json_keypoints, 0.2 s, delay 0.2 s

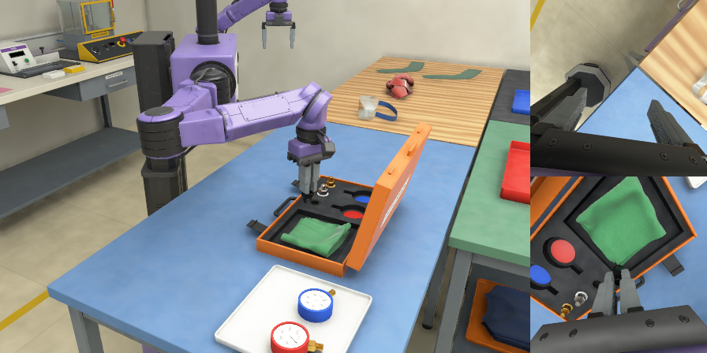R 308 -408 114, 0 -1 -100, -87 -50 1, 11. L 279 420 292, 0 0 -100, 100 0 0, 94. Base. Camera 175 -1412 643, 3 89 -45, 100 -3 0
{"right": {"points": [308.5, -407.3, 234.2, 321.7, -400.2, 114.1, 294.3, -415.8, 114.3]}, "left": {"points": [278.8, 420.3, 411.6, 335.9, 420.1, 291.6, 221.9, 419.8, 291.5]}, "base": [0.0, 0.0, 0.000]}

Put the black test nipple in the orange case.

{"right": {"points": [337.7, -336.3, 204.1, 346.5, -331.2, 84.1, 328.8, -341.3, 84.1]}, "left": {"points": [279.0, 420.4, 411.5, 336.0, 420.1, 291.5, 222.0, 419.9, 291.5]}}
